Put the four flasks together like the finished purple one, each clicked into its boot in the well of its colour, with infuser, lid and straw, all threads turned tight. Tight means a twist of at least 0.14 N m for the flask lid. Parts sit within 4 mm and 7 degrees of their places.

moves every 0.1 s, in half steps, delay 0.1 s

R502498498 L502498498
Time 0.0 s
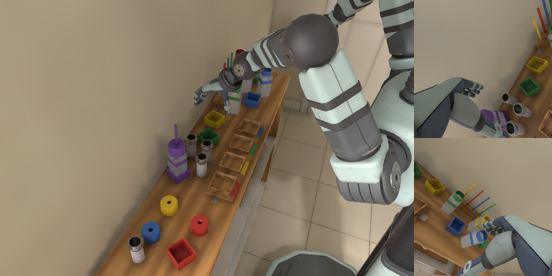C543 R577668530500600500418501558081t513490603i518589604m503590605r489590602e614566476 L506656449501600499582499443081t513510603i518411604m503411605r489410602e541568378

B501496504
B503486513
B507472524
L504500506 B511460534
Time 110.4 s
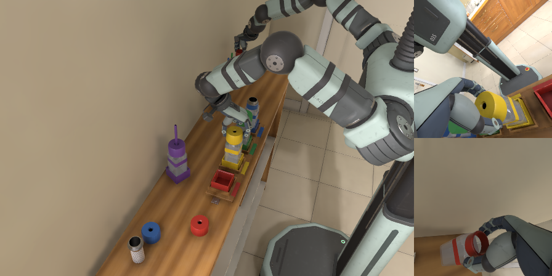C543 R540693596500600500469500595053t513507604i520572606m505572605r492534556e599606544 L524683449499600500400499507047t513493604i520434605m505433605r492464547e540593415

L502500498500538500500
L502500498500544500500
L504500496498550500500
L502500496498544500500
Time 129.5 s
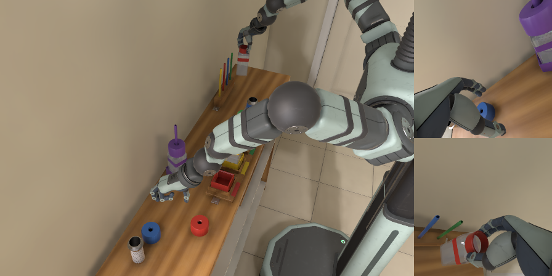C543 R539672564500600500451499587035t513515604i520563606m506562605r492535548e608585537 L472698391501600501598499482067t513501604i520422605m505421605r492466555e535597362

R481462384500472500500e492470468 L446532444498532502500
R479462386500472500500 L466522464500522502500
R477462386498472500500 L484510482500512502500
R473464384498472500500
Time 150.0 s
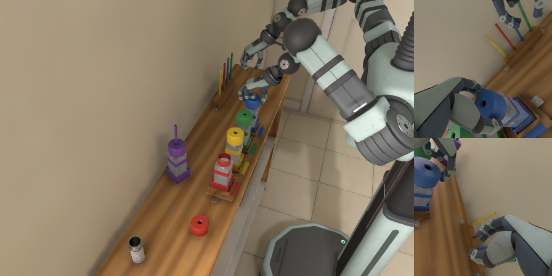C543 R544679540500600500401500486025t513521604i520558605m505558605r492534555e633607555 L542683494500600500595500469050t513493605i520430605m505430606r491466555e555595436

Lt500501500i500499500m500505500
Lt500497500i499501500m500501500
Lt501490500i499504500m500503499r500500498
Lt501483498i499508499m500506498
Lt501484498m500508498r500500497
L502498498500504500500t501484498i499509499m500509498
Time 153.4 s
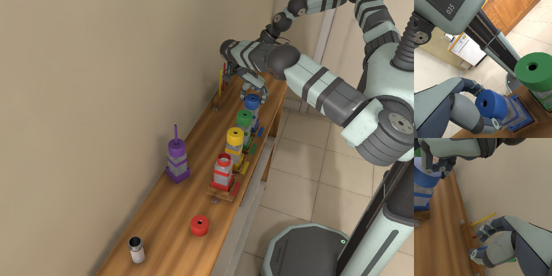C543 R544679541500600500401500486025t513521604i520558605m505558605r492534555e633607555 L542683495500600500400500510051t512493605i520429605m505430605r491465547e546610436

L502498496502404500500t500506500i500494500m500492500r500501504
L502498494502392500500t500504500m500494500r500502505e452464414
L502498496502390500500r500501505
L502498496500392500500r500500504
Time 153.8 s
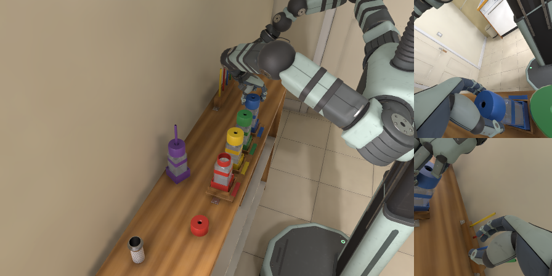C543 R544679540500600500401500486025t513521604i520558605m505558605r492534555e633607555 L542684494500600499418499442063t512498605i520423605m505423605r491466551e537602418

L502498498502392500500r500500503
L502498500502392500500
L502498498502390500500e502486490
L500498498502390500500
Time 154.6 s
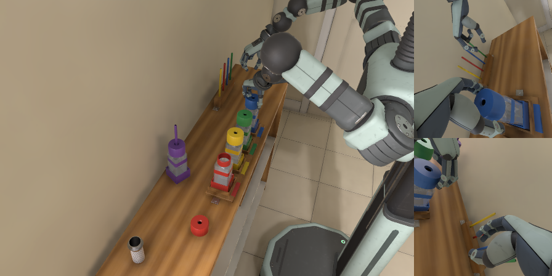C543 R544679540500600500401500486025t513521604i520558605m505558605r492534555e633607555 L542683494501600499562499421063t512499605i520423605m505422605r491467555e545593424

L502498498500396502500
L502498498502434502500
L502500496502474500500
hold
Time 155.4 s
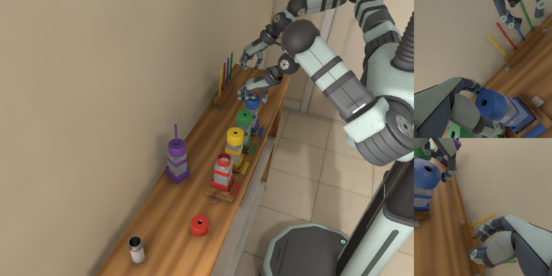C543 R544679540500600500401500486025t513521604i520558605m505558605r492534555e633607555 L542683494501600500595499470063t512499605i520423605m505422605r491467555e555596436

L504500500
hold
hold
hold
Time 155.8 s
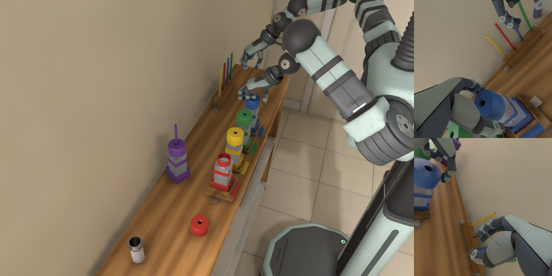C543 R544679540500600500401500486025t513521604i520558605m505558605r492534555e633607555 L543684494501600500595499470063t512499605i520423605m505422605r491467555e555596437

hold
Lt500497500i500504500m500503500
Lt500496500i500505500m500505500
Lt500496500i500505500
Lt500496500i500505500m500505500
Lt500496500i500505500m500505500
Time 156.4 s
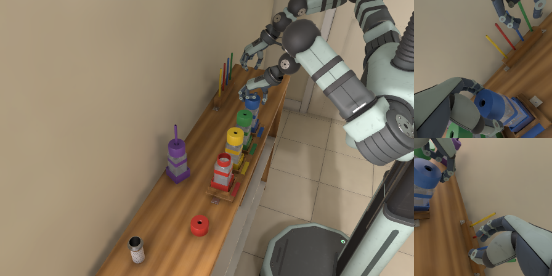C543 R544679540500600500401500486025t513521604i520558605m505558605r492534555e633607555 L543684495501600500595499470055t513495605i520428605m505427605r491467555e555596437

Lt500496500i500505500m500505500
Lt500496500i500499500m500505500
Li500502500m500502500
Lt501485498i499508499m500506498r500499499
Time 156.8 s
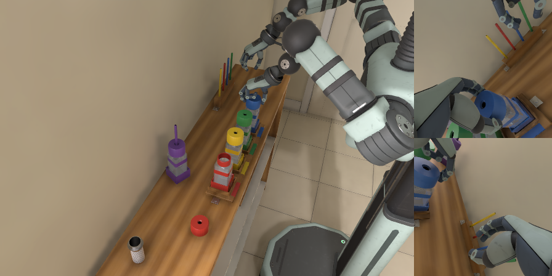C543 R544679540500600500401500486025t513521604i520558605m505558605r492534555e633607555 L543684494501600500595499470049t513493605i520430605m505431606r491467555e555596437

Lt502474496i499513499m500512497r500500497
L500498496500514500500t502471494i499514498m500514496
L498498496500536502500t502470493i499516498m500516496r500500498
L496498494500562502500r500500498e454492448
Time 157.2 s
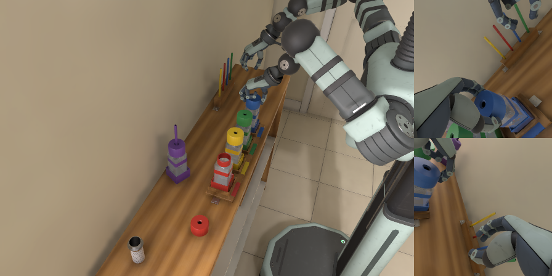C543 R544679541500600500401500486025t513521604i520558605m505558605r492534555e633607555 L543684495500600500591500459046t513490605i521432605m505432605r491466552e553595434

L498498494498586500500t501471493r500500498
L498500494498602500500r500500498
L500500496500606500500
L502500498500608500500r500499498e444526424
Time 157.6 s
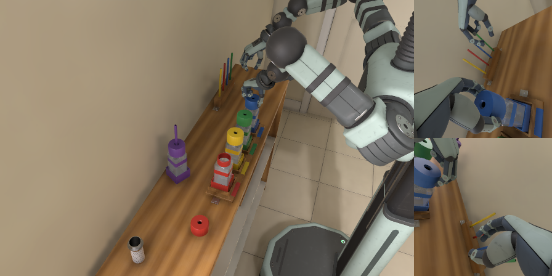C543 R544679540500600500401500486025t513521604i520558605m505558605r492534555e633607555 L542684494500600499543499410045t513490605i521432605m505432605r491466550e540594417

L502500498500614500500
L500500498500618500500
L500500498500622500500r500499499
L500500498500620500500
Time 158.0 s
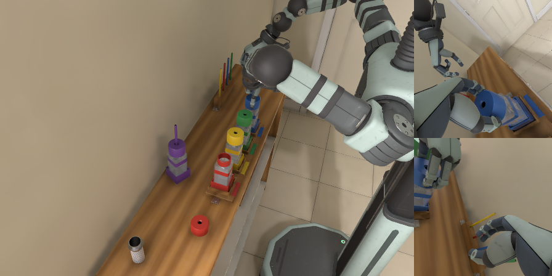C543 R544679540500600500401500486025t513521604i520558605m505558605r492534555e633607555 L542684494499600500459500409045t513490605i521432605m505432605r491465548e534599411

L500500498500618500500
L502500498498620500500
L502500498498616502500
L502498496498608502500
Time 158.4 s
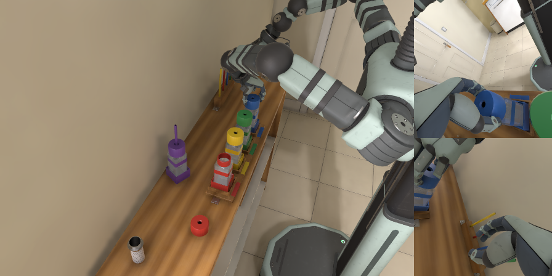C543 R544679541500600500401500486025t513521604i520558605m505558605r492534555e633607555 L542684495500600500404500473045t513490605i521432605m505432605r491465548e541606428

L502498494498584500500
L502498496498554500500
L502498494500530500500
L502498494500514502500
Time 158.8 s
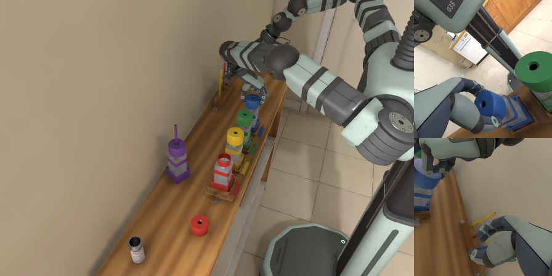C543 R544679540500600500401500486025t513521604i520558605m505558605r492534555e633606555 L542684495501600500402501518045t513490605i521432605m505432605r491465548e548613438

hold
hold
hold
hold
hold
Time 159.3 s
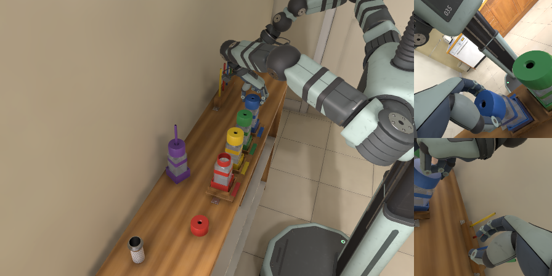C543 R544679540500600500401500486025t513521604i520558605m505558605r492534555e633606555 L542684495500600500402500520045t513490605i521432605m505432605r491465548e548613439

L500496494
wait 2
Lt501472494m500515497r500499499
Lt500486499i499507500m500507499
L502496496t500500499i500499500m500501500r500501500
Lt500501500m500499500r500501501
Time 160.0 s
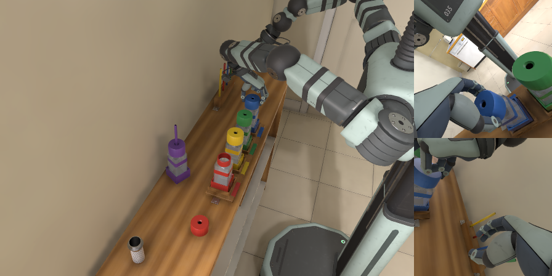C543 R544679540500600500401500486025t513521604i520558605m505558605r492534555e633606555 L542684494500600500402500520047t513491605i521431606m505431605r491464547e548613439

L502496496502496500500i500499500
L502498496502480500500t500500501m500499500
L504500498502460500500t500501500i500499500m500499500
L502500496502436500500t500504500i500495500m500495500r500500501
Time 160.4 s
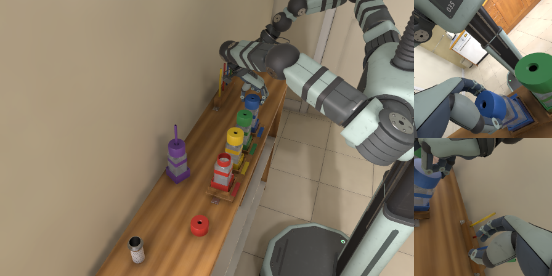C543 R544679541500600500401500486025t513521604i520558605m505558605r492534555e633606555 L542684495500600500400500505051t513493605i521430606m505429606r491465548e546610435

L502498496502416500500t500507499i500492499m500491499r500501504
L502498496500408500500i499494500m500492500r500501505e458472426
L502498496500406498500t500503500m500497500r500501505
L502498496502408500500m500501500
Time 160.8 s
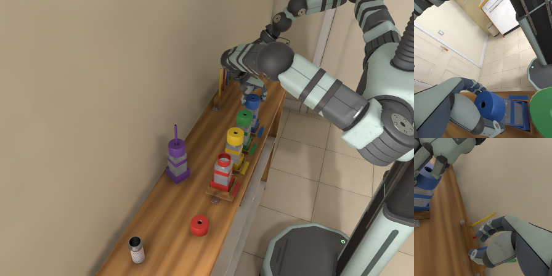C543 R544679540500600500401500486025t513521604i520558605m505558605r492534555e633607555 L542684494500600500418500443065t513499604i520423605m505421605r491466553e537603420

L502498498502414500500r500500502
L500498498502446500500
Lr500500501
hold
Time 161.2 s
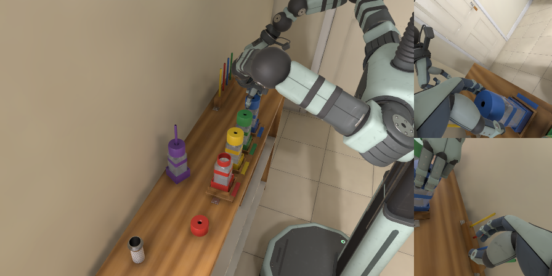C543 R544679540500600500401500486025t513521604i520558605m505558605r492534555e633607555 L542683494500600500448500415064t513499605i520423606m505423605r491466555e534601412

hold
hold
hold
Lt500497500i500502500m500504500
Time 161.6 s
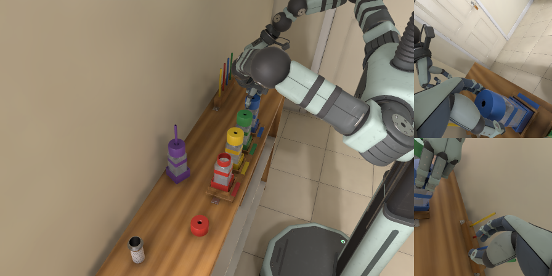C543 R544679540500600500401500486025t513521604i520558605m505558605r492534555e633607555 L542684494500600500448500415064t513499605i520423606m505423605r491466555e534601412

Lt500496500i500504500m500505500
Lt500496500m500505500
Lt500496500i500504500m500505500
Lt500496500i500504500m500505500
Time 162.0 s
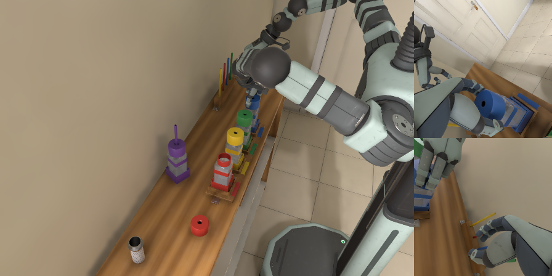C543 R544679540500600500401500486025t513521604i520558605m505558605r492534555e633607555 L542683494500600500448500415055t513495605i520427606m505428605r491466555e534601412

Lt500496500i500504500m500505500
Lt499496500i500504500m500499500
Lt499501500i500505500
Lt500501500i500499500m500501500
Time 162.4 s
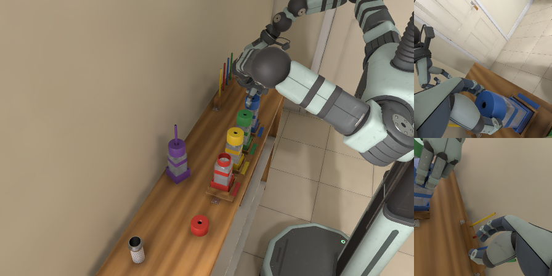C543 R544679540500600500401500486025t513521604i520558605m505558605r492534555e633607555 L542683494500600500448500415050t513492605i520431606m505429605r491466555e534601412

Lt501490499i499504499m500507499r500500499
Lt501478497i499510499m500512498r500500497
Lt502470494i499514498m500514497
L502500498500506500500t501472494
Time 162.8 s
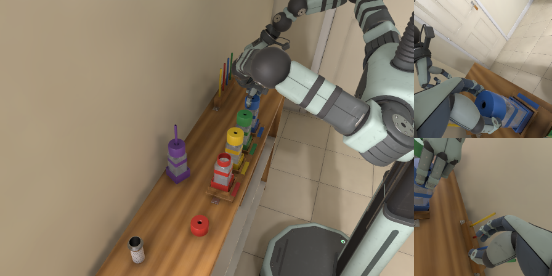C543 R544679540500600500401500486025t513521604i520558605m505558605r492534555e633607555 L542684494500600500448500415046t513490604i520432605m505431605r491466553e534601412

L504500498500520500500t502471493i499516497m500516496r500500498
L502502496500530500500r500500498
L502502496500532500500t501471493r500500498
L502500496500534500500r500499498
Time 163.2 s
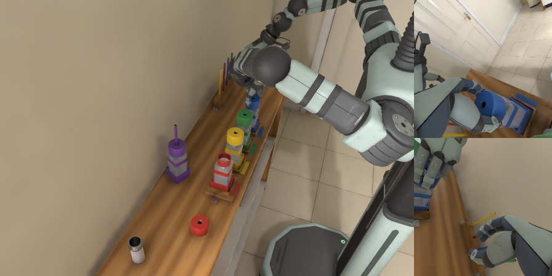C543 R544679540500600500401500486025t513521604i520558605m505558605r492534555e633607555 L542684495500600500433500426045t514490604i520432605m505432605r491466550e535602415

L502500496500534500500
L502500496500534500500i498515498r500499498
L502500496498532500500
L502500496500528500500
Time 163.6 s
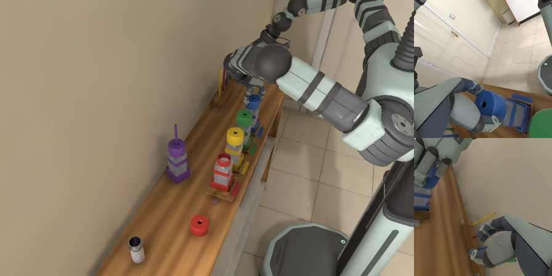C543 R544679540500600500401500486025t513521604i520558605m505558605r492534555e633607555 L542684495500600500417500444045t516490605i519432605m505432605r491465548e537603420

L502498496502496500500t497471493r500499499
L502498496500484500500
hold
hold
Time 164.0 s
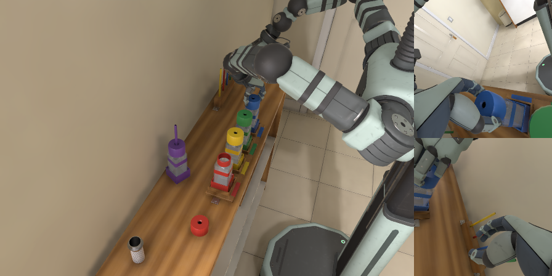C543 R544679540500600500401500486025t513521604i520558605m505558605r492534555e633607555 L542684494500600500418500442045t513490605i520432605m505432605r491464547e537603420

hold
L502498498500514500500
L500498498500526500500
L502498496502520500500
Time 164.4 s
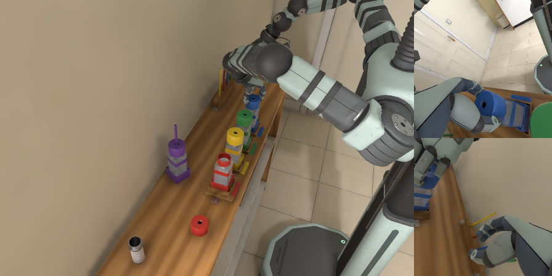C543 R544679540500600500401500486025t513521604i520558605m505558605r492534555e633607555 L542684495500600500414500450045t515490605i519432605m505432605r491464547e538604422

L502498496t496471493i500516498
L502498496500502500500
hold
hold
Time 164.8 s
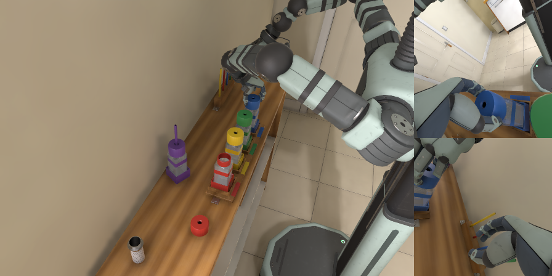C543 R544679540500600500401500486025t513521604i520558605m505558605r492534555e633607555 L542684495500600500412500452045t514490605i520432606m505432605r491464547e538604422

R496492506500512500500 Lt496477496i499511499m500512498
R488486518500526500500 L502496496t499492500i500504500m500504500
R476480536500544500500 Lt500501500i500499500m500499500
R468478552500558500500 L500496496
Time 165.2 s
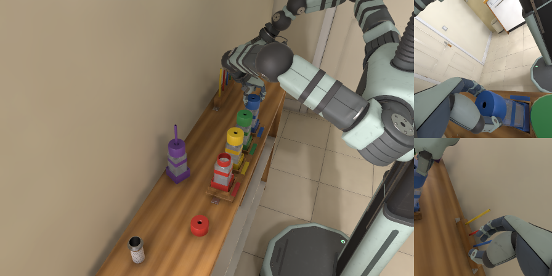C543 R541677545500600500400500504025t513521604i520558605m505558605r492534555e630605554 L543684495500600500412500452048t515492605i520431606m505431606r491464547e538604422

R464478562500566500500 L500494496i500499500
R464480562500568500500 L502492498t499500500i500499500m500499500
R466480560500570502500 L502476498t500502500i500497500m500497500
R472482552500566502500 L502464496t499507500i500494500m500493500r500501502
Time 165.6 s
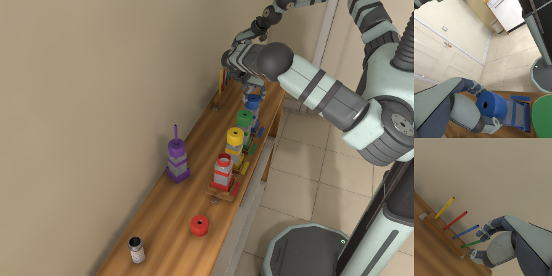C543 R533673559500600500415500553025t513521604i520558605m505558605r492534555e619599550 L542681495500600500412500453051t515493605i520429606m505429606r491464547e539602422

R484488530500542500500 L502472496t499508500i500491500m500491500r500502505
Li500494500m500494500r500502506
Lt499502500i500498500m500498500
Lr500500503
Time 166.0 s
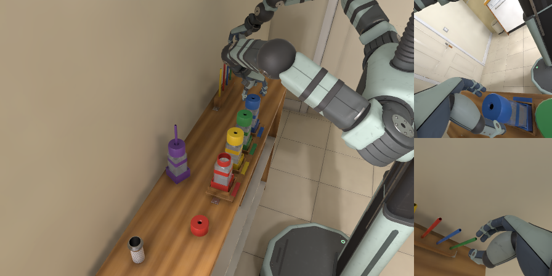C543 R531671564500600500426501567025t513521604i520558605m505558605r492534555e613597547 L542678495500600500412500453066t513500605i520421606m505421606r491466553e539601421

hold
Lr500500502
R500498494
L500500496
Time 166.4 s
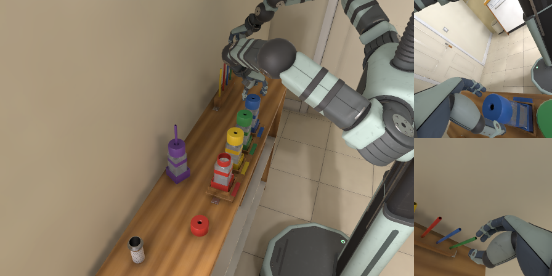C543 R531671564500600500426501567025t513521604i520558605m505558605r492534555e613597547 L542678495500600500412500453066t513500605i520422606m505422606r491466555e539601421

L500500496
hold
hold
R490494514502528502500e462504486 L494472484500480500500t499498500i500501500m500503500
R480492528502552502500e434504472 L484446468500458502500t499494500i500505500m500505500
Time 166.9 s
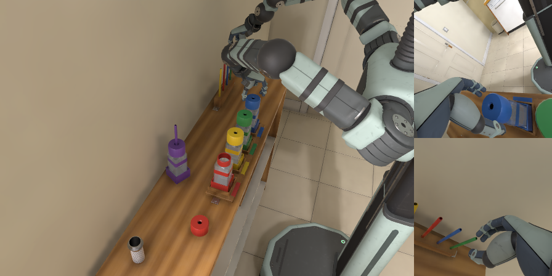C543 R530671565500600500431500573025t513521604i520558605m505558605r492534555e611597546 L542676494500600500415500448065t513500605i520422606m505422606r491466556e539599419

R480494520500548500500 L470440446502442500500t500491500i500508500
R488500508500532500500 L460452430502430500500t500497500i500503500m500505500
R496502502502518500500 L456468418500426500500t500497500i500503500m500505500e487472384
L454484412500426498500t500499500i500499500m500501500
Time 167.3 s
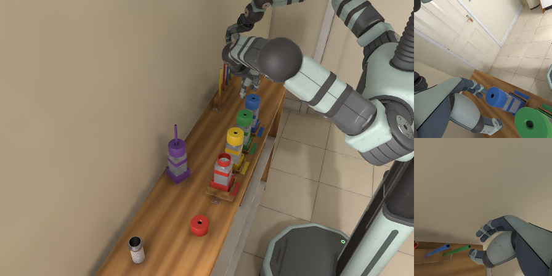C543 R527671568500600501453500588025t513521604i520558605m505558605r492534555e601598541 L533666480499600500449500414053t513494605i520428606m505429606r491466556e536589396

L448498404500426498500t500494500i499502500m500502500r500500499
L444510398500426500500t500499500i500501500r501500500
L441520396500426500500i500499500
L439526396500424500500t500495499i500502499m500504499r500500499
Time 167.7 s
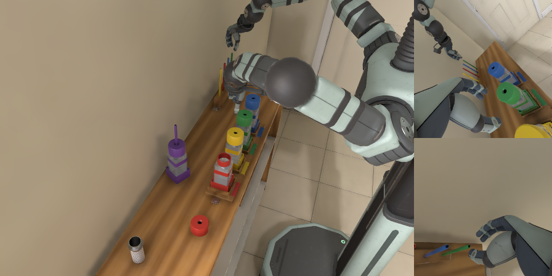C543 R527671569500600501453499588025t513521604i520558605m505558605r492534555e601598541 L521668459500600500503500400049t513491605i520429606m505430606r492466555e537588373

L440526398500426500500t500500499m500500499r499500500
L442526400500426500500t500496500i500501500m500501500e510520436
L442524404500426500500t500503500m500498500r500500501
L444524408498426500500
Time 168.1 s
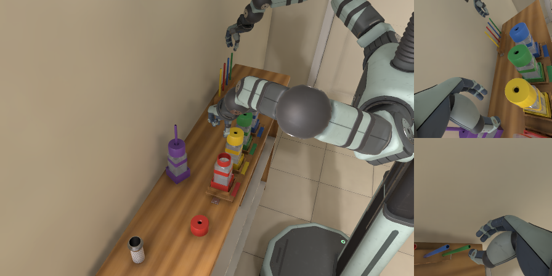C543 R527671569500600501453499588025t513521604i520558605m505558605r492534555e601598541 L508674438500600500556500417045t513488604i520430605m505431605r491466555e540592358

L448520416498426500500i500501500
L452514424500430500500
L462512442500444502500
L474510462500462502500
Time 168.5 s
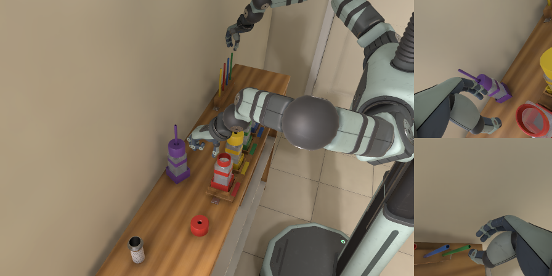C543 R527671569500600501453499588025t513521604i520558605m505558605r492534555e600598541 L497678422500600500589500454048t513491604i520430605m505430605r492466556e541592355

L488506482498480500500
hold
L504498500
hold
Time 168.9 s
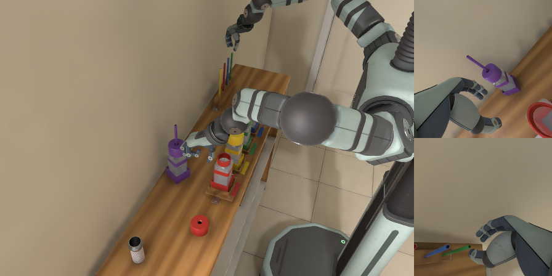C543 R527671569500600501453499588025t513521604i520558605m505558605r492534555e601598541 L495679419500600499593499463048t513491604i520431605m505430605r492466556e541591357

hold
hold
R504498500
R504498502 L504498502
hold
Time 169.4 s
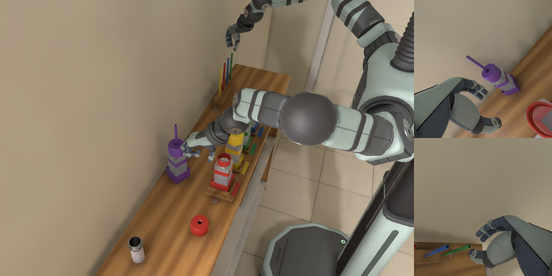C543 R527671569500600501453499588025t513521604i520558605m505558605r492534555e601598541 L495679419500600499593499462048t513491604i520431605m505430605r492466556e541591357

hold
L502500500
hold
R502504498498500502500t500503500i500496500m500496500
R502514498t500502500i500499500m500499500
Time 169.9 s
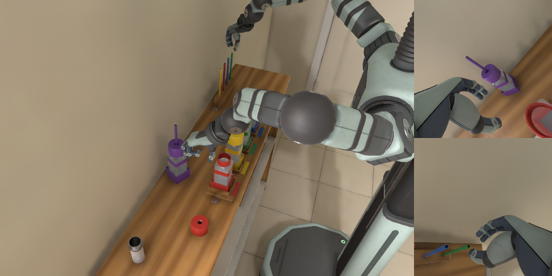C543 R527671569500600500453500588023t513521604i520557605m505557605r492534555e601598542 L495679420500600499593499462048t513491604i520431605m505430605r492466556e541591357

R502522498498498500500t500506499i500496499m500497499r500500499
R502526498t500501500i500498500m500498500r499500500
R502528498i500499500m500499500r499500500
R502530498t500504499i499497499m500497499r500500499
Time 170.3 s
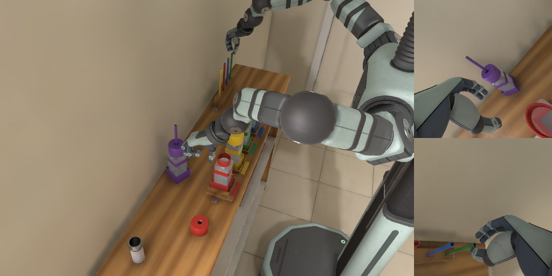C543 R527677569500600499452500588018t513525604i520554605m505554605r491534555e600601542 L495679420500600499593499462048t513491604i520431605m505430605r492466556e541591357

R502524500t500500501i500500501m500499500r501500500
R504518500t500502500i500499500m500498500
R502508500t500498501i500501501m500501501r500500501
R502502498
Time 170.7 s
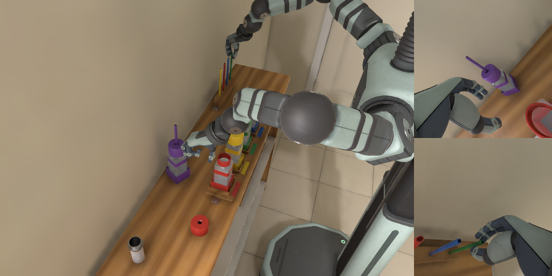C543 R527681569500600500453500588015t513526604i520553605m505553605r492534555e599602543 L495679420500600499593499462048t513491604i520431605m505430605r492466556e541591357

Ri500501500
hold
hold
Rt500504500i500495500m500496500 L494500484
Rt500506500m500495500 L482504466500504500500
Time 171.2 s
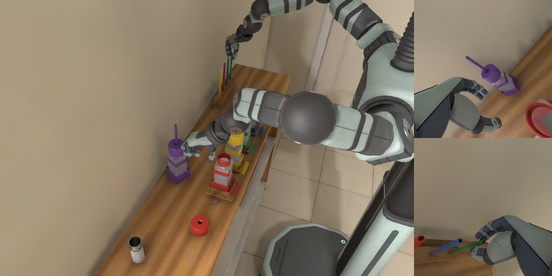C543 R527681569500600500452500588016t513525605i520553606m505553606r491534556e599602543 L495679419500600499593499462048t513491604i520431605m505430605r492466556e541592356

Ri500494500m500494500 L466510442502510500500e512538442
Rt500505500i500494500m500494500 L450514418502514500500e518550428
Rt500505500i500494500m500494500 L440518406500518500500e520550434
Rt500505500i500494500m500494500 L436518404500520502500
